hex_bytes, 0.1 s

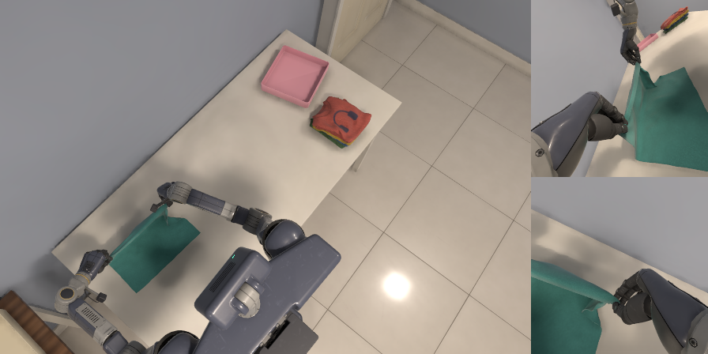R -360 1609 599, -3 98 -18, -64 12 75, 0, tips 16 42 122, 21 56 125, 4 54 125, -12 50 121, -28 53 109. L -568 1608 367, 10 93 34, -26 36 -90, 0, tips 16 -42 126, 22 -51 126, 4 -51 127, -12 -47 121, -28 -49 109. Base. Camera 1747, 2 91 41, 100 -2 0

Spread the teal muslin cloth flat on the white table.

7E17B68467D57DE874FFF80080080080080080080080080080080080080080080084D83482B7DC7FE7FFFFF800800800800800800800800800800800800800800800800800800
